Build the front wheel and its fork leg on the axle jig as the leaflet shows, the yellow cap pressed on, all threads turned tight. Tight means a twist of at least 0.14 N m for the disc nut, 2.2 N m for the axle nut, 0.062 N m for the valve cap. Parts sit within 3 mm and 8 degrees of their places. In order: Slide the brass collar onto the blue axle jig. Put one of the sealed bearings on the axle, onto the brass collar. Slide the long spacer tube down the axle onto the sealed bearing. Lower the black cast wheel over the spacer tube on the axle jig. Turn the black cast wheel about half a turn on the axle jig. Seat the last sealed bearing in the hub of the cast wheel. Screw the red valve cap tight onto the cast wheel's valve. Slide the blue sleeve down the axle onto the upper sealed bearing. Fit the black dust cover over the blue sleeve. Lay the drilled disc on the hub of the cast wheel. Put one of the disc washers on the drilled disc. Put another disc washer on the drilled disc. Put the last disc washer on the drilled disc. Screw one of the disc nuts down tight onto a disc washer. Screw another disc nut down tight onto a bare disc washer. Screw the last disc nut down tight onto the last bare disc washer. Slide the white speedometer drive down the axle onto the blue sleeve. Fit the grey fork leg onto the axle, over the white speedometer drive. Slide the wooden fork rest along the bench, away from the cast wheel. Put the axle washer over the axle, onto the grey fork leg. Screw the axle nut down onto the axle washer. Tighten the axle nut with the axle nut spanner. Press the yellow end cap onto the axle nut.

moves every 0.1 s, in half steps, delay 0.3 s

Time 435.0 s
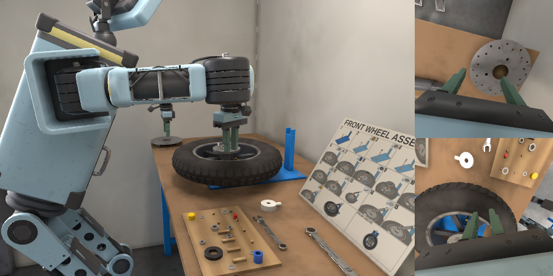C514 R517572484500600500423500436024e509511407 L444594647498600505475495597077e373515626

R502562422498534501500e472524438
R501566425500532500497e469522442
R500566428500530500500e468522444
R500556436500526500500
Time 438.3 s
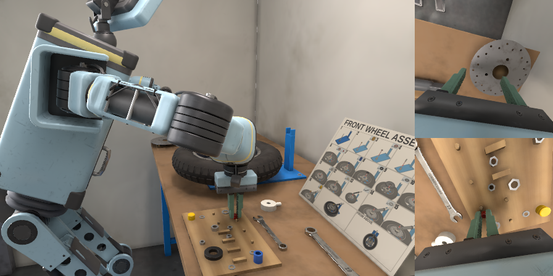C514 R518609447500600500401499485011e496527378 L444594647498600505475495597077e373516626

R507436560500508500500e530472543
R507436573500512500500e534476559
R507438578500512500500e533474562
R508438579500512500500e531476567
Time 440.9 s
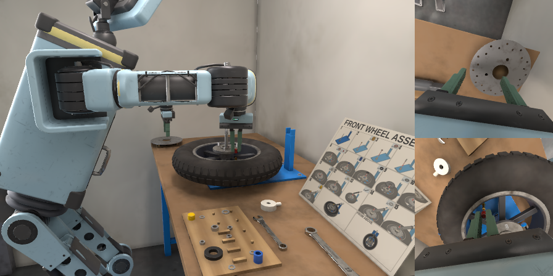C514 R523577504500600500401500515011e511515427 L444594647498600505475495597077e373515626

R500514500
R500510500
R500506500
hold
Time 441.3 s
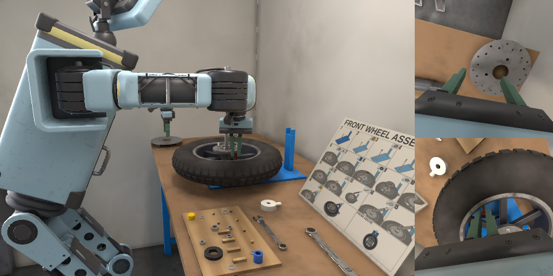C514 R523581503500600500401500515011e511517427 L444594647498600505475495597077e373515626

R500504500
hold
hold
R500504500500546500500
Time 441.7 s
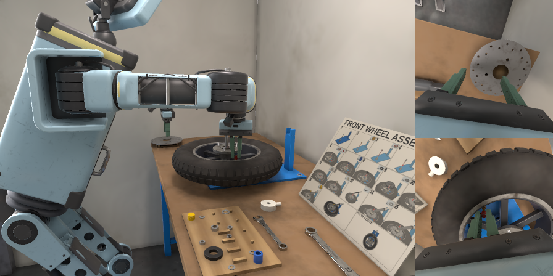C514 R523582503500600500401500515011e511518427 L444594647498600505475494597077e373515626

R500504500501590502500e501498497
R500504500501604502500
R500504500500606500500
R501502502500608500500e499500498
R500504500500608500500
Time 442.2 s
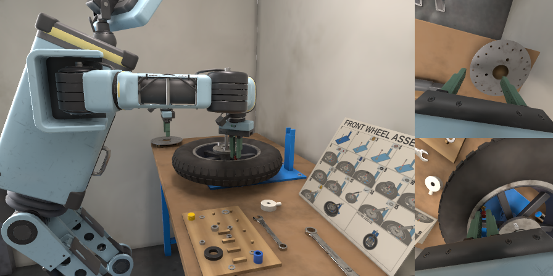C514 R523582503500600500417500555011e511518427 L444594647498600505475494597077e373515626

R500502500500606500500
R502502499501606502500e500500500
R502502499503606501500
R502502499500606500500
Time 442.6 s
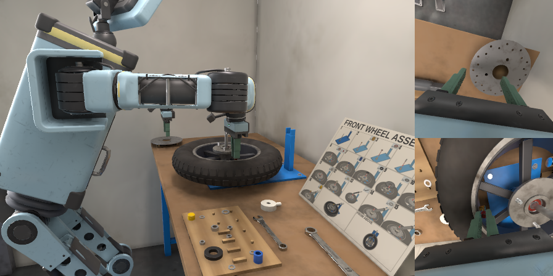C514 R523582504501600500483501598011e511518427 L444594647498600505475495597077e373515626

R502502499500606500500e500502500
R501502497500606500500
R501502497500606500500
R501502497500598500500e500498500
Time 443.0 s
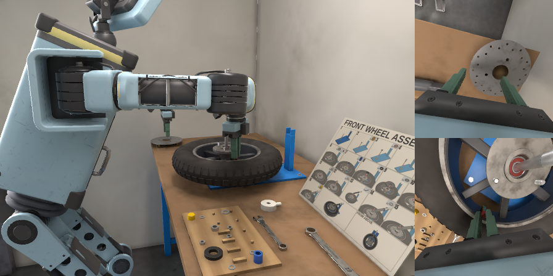C514 R523582504501600500559500581011e511519427 L444594647498600505475495597077e373515626

R501502497500560500500
R499500498498522501500
hold
hold
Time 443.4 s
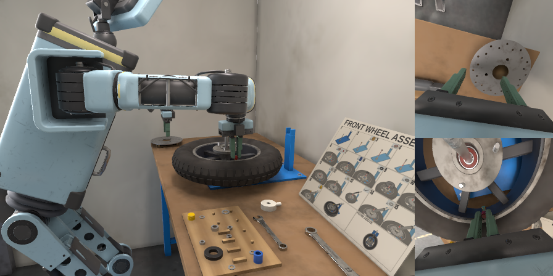C514 R523582504501600500598499520011e511519427 L444594647498600505475495597077e373515626

R501502497500498500510
hold
R499500498
hold
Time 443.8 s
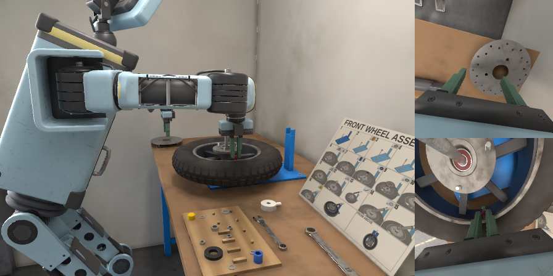C514 R523582504501600499599499516011e511519428 L444594647498600505475495597077e373515626

R500498500500492500500
R500500500500454500500
R500500500500414500500
R500500500500396500500e500496500
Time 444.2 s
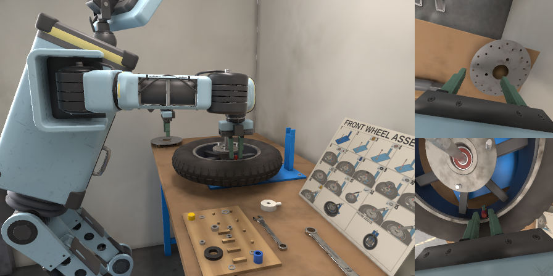C514 R523582503501600499599499517021e511519427 L444594647498600505475495597077e373515626

R501500502500394500500
R501500502499392498500
R500502500499392498500e501498502
R500500500500392500500
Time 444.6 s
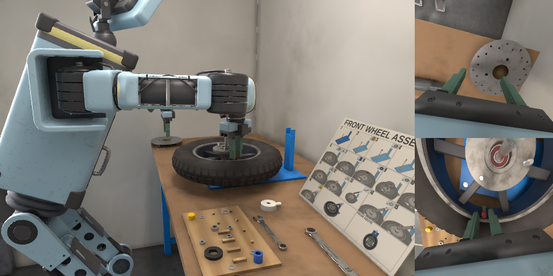C514 R523582503501600500569499572021e511519427 L444594647498600505475495597077e373515626

R500500500500392500500
R500500500500392500500e500496500
R500500500499392498500
R500498500499394498500
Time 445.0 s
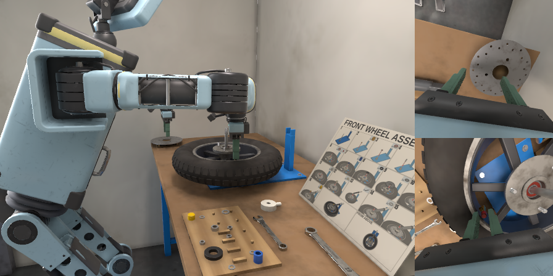C514 R523582504501600500494500600021e511518427 L444594647498600505475495597077e373516626

R497500499500392500500
R500500500500392500500e501496502
R500502500499392498500
R500500500499392498500
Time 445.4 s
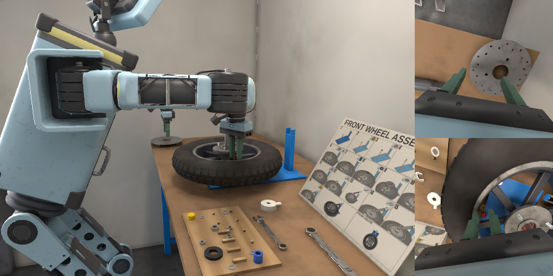C514 R523582504501600501423500563021e511518427 L444594647498600505475495597077e373515626

R500500500500392500500e499498503
R500500500500394500500
R500500500499392498500
R500502500499392498500e501498502
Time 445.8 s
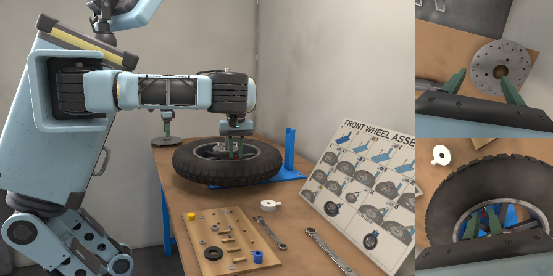C514 R523582504500600500401500486021e511518427 L444594647498600505475495597077e373516626

R500498500500392500500
R500498500500392500500
R500500500499392498500e499496503
R500502500499392498500
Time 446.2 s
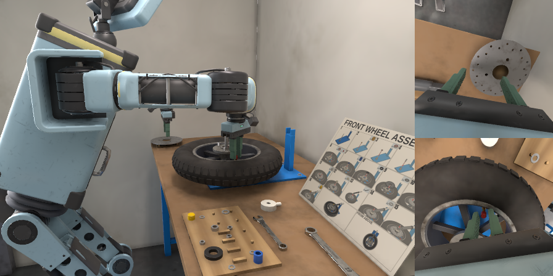C514 R523582503500600500443500418021e511518427 L444594647498600505475494597077e373515626

R500500500500392500500
R500500500500392500500e500498500
R500500500500392500500
R500500500500394500500
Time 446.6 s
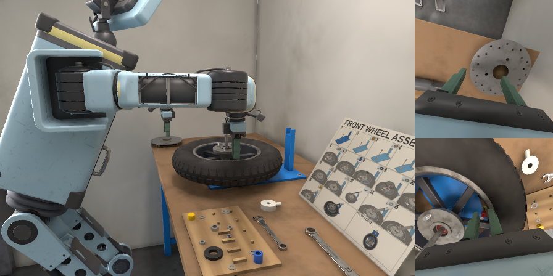C514 R523582503500600499521499402021e511517428 L444594647498600505475495597077e373515626

R500500500500400500500e501498497
R500500500502438499500
R500500500500478500500
hold
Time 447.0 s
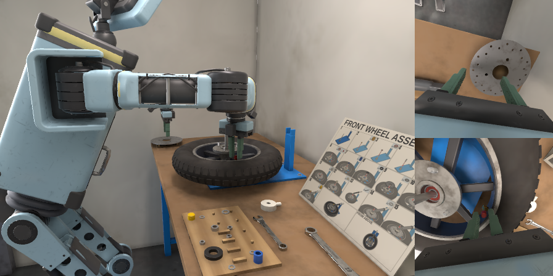C514 R523582503500600499585499448021e511518428 L444594647498600505475494597077e373515626

R500500500500502500479
hold
hold
hold
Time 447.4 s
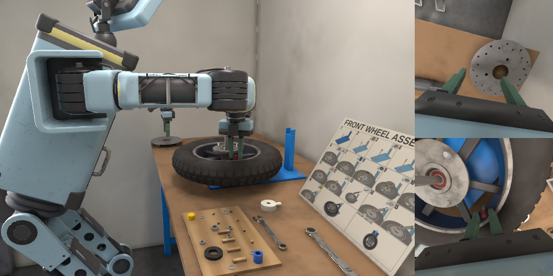C514 R523582503500600499594499465021e511517428 L444594647498600505475494597077e373516626

R500500500500506500500
R500500500500544500500
R500500500500586500500e499498498
R500500500500604500500
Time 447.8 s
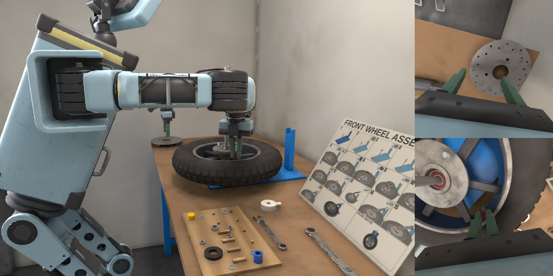C514 R523582503500600499593499464011e511517428 L444594647498600505475495597077e373516626

R500500500500608500500
R500500500501608502500e500500500
R500500500501608502500
R500500500500608500500
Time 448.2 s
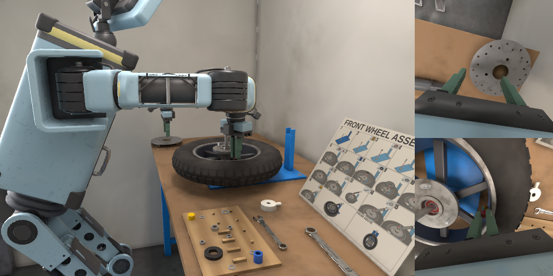C514 R523582503500600499553499416011e511517428 L444594647498600505475495597077e373515626

R500500500500608500500e501498497
R499500498500608500500
R499500498500608500500
R499500498501608502500e499500498
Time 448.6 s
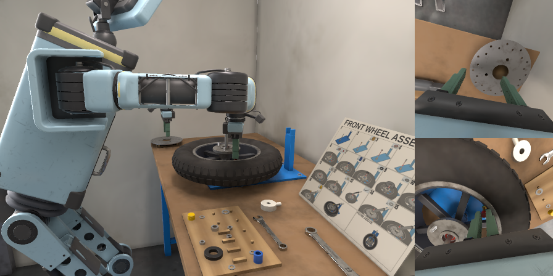C514 R523582504500600500474500403011e511518428 L444594647498600505475495597077e373515626

R502500499501608502500
R502500499501608502500
R499500498500608500500e501498497
R499500498498608501500
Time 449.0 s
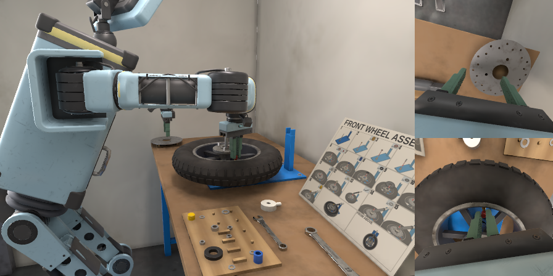C514 R523582504500600500412500453011e511518427 L444594647498600505475495597077e373515626

R499500498499608503500
R499500498501608502500e500498500
R499500498501608502500
R499500498501608502500
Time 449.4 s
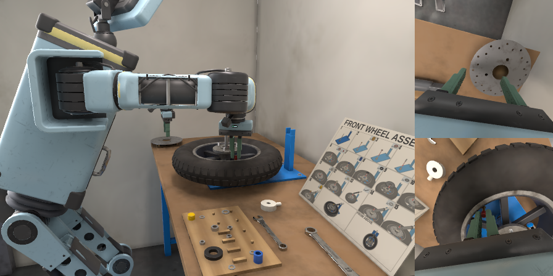C514 R523582504501600500406501533011e511518427 L444594647498600505475495597077e373516626

R499500498501608502500e500500500
R499500498501606502500
R500500500501606502500
R500500500501608502500e501500502
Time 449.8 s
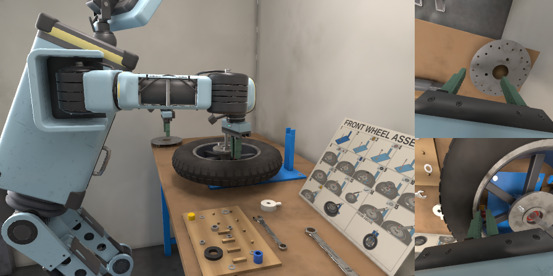C514 R523582504501600500460500592011e511519427 L444594647498600505475495597077e373515626

R500500500500608500500
R500500500500608500500
R500500500501608502500e500500500
R500500500501608502500
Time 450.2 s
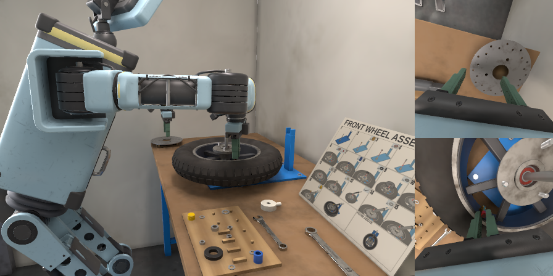C514 R523582503501600500540500592011e511519427 L444594647498600505475494597077e373516626

R500500500500600500500
R500500500500562500500
R500500500500522500500
hold
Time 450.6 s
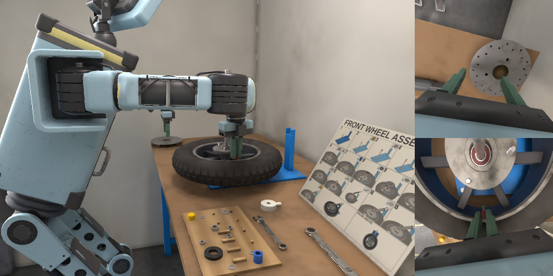C514 R523582503501600499594500534011e511519427 L444594647498600505475495597077e373516626

hold
R500500500500500500510
hold
hold
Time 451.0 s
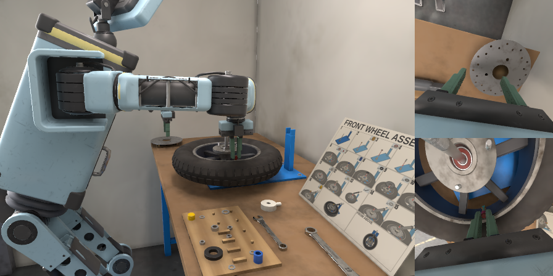C514 R523582503501600499599499516011e511520427 L444594647498600505475495597077e373516626

hold
R500500500500492500500
R500500500500454500500e500492500
R500500500500414500500
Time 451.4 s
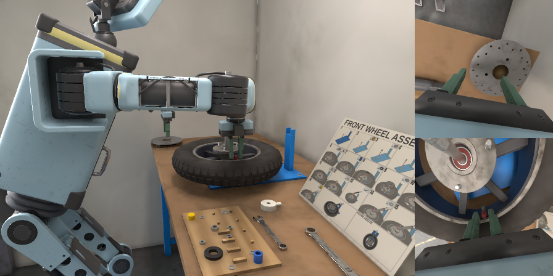C514 R523582503501600499599499516021e511520427 L444594647498600505475495597077e373516626

R500500500500396500500
R500502500500392500500e500498500
R500500500499392498500
R500498500499392498500
